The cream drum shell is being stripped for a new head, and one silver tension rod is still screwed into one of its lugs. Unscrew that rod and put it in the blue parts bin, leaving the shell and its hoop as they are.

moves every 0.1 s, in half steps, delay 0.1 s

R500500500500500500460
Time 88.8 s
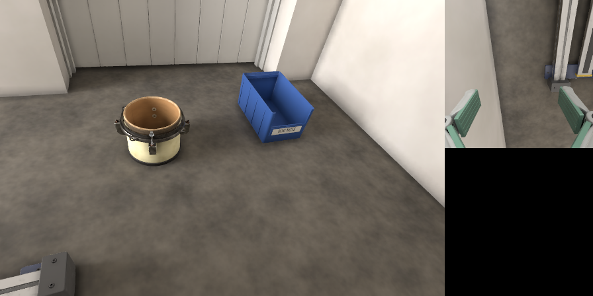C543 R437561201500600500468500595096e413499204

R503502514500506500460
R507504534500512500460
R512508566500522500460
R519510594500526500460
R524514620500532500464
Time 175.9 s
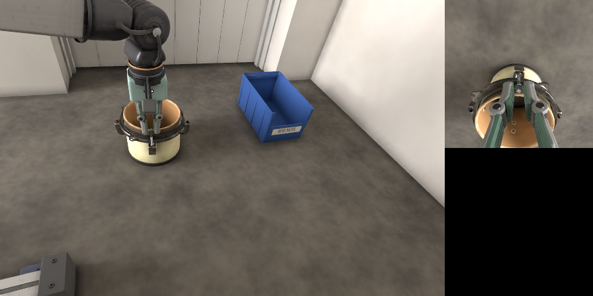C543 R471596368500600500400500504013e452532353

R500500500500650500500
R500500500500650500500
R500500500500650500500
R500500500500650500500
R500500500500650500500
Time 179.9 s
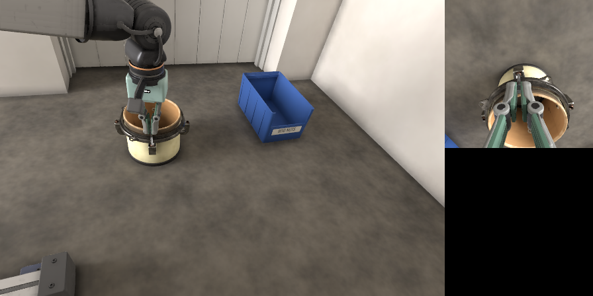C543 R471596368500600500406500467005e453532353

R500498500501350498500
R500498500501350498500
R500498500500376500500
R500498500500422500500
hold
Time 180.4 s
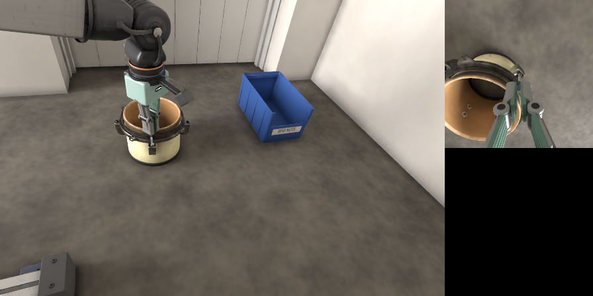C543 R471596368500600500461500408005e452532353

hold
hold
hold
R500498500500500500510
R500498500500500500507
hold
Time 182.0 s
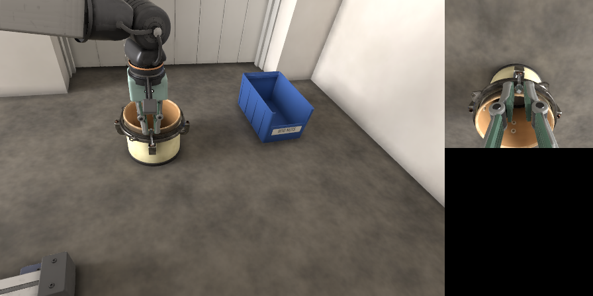C543 R471596368500600500400500493013e452532353

R499502502500650500500
R500500500500650500500
R500500500500650500500
R500500500500650500500
R500500500502650501500
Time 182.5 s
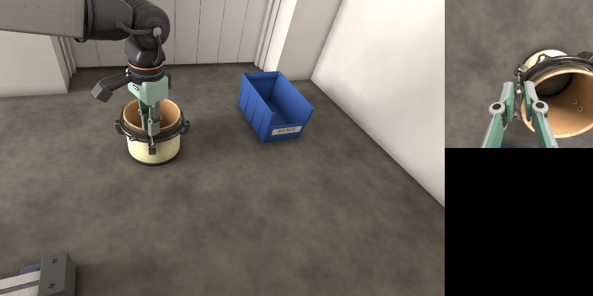C543 R471596368501600500447500585013e452532353

R500500500502650501500
R500500500502650501500
R500500500500648500500
R500500500500648500500
R500500500500650500500
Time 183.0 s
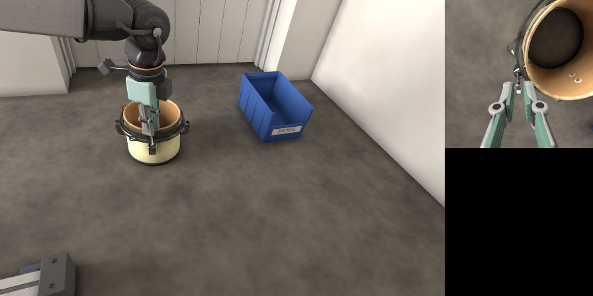C543 R471596368500600500549500587013e452532353

R500500500500650500500
R500500500500650500500
R500500500500650500500
R500500500502642501487
R500500500502602501500
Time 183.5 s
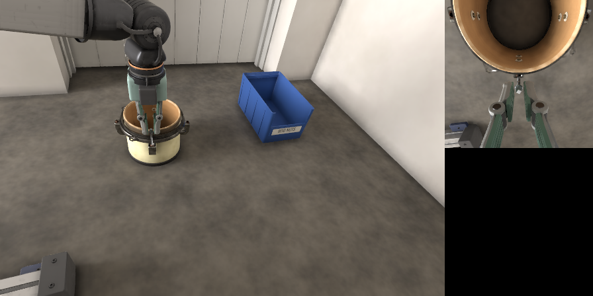C543 R471596368500600500600500499013e452532353

R500500500500556500500
hold
hold
hold
R500500500500492500500
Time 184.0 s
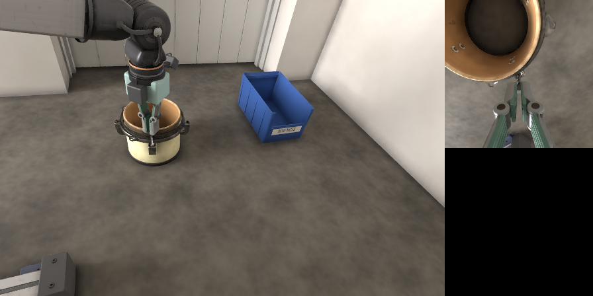C543 R471596368500600500594500465005e452532353

R500500500500452500500
R500500500500406500500
R500500500500372500500
R500500500500358500500
R500500500500354500500
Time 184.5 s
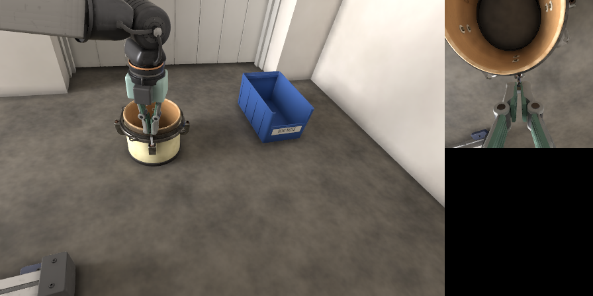C543 R471596368500600500599500516005e452532353

R500500500500352500500
R500500500500350500500
R500500500500350500500
R500500500500350500500
R500500500500350500500
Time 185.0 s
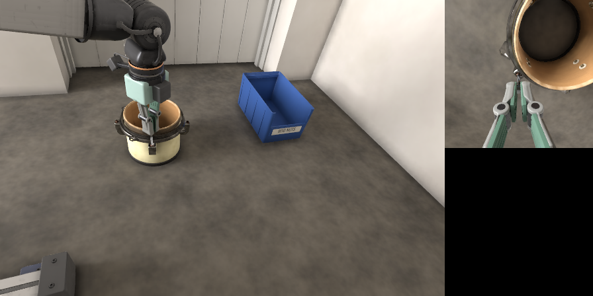C543 R471596368500600500523500597005e452532353

R502500501500350500500
R502500501500350500500
R502500501500350500500
R500500500501350498500
R500500500501350498500
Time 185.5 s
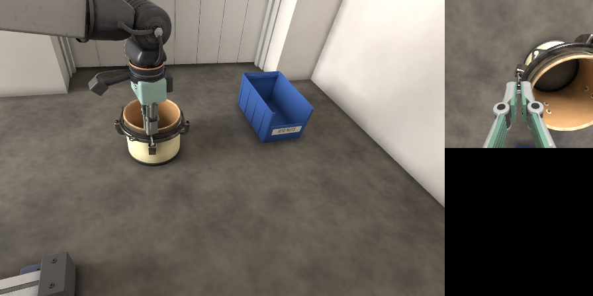C543 R471596368499600500426500567005e453532353

R500500500501350498500
R500500500500352500500
R500500500500352500500
R500498500500350500500
R500498500500350500500
